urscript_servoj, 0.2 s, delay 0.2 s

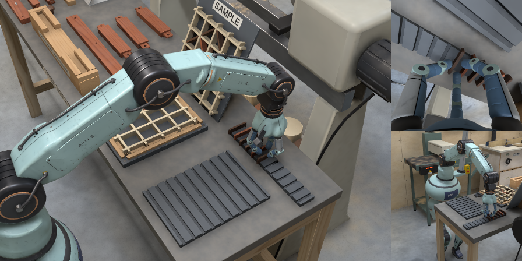R joints 7 48 60 1 63 -97, 622 -81 45, 0 0 -100, 0 100 0, 22, tips 0 -19 147, 16 9 147, -16 10 147. Torso joints 244. Base. Camera -65 -781 1092, 38 59 -71, 84 -55 -1
servoj([0.1256, 0.8322, 1.0516, 0.0202, 1.0960, -1.6990])
rq_move(216)
set_thumb([0.000, -0.019, 0.147])
set_index([0.016, 0.009, 0.147])
set_middle([-0.016, 0.010, 0.147])
set_torso([0.244])
set_base([0.000, 0.000, 0.0000])

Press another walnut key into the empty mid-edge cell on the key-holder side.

servoj([0.1226, 0.8497, 1.0569, 0.0141, 1.0761, -1.6868])
set_thumb([0.000, -0.019, 0.146])
set_index([0.016, 0.010, 0.147])
set_middle([-0.016, 0.010, 0.146])
set_base([0.000, 0.000, 0.0001])
